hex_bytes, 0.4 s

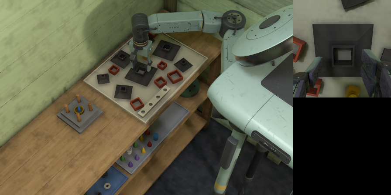R -33 1424 1204, 0 100 0, -90 0 44, 60. Base. Camera 2247, -1 81 58, 100 1 0

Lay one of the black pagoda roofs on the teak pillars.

80880F8B1800800800809800800800
